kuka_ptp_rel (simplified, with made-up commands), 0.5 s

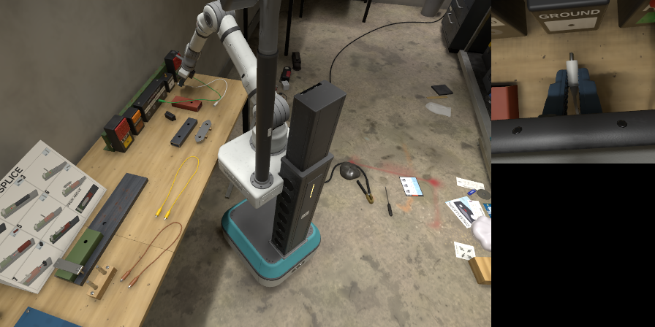R joints 0 45 94 43 24 -73, 720 67 54, 36 28 -89, 60 -80 0, 11. Torso joints 487. Base. Camera -565 578 985, 51 -37 -77, -60 -80 -2

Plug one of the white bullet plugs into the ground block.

PTP_REL {A1 -0.40, A2 1.38, A3 -1.39, A4 -0.16, A5 -0.15, A6 0.51}
GRIP(0.0)
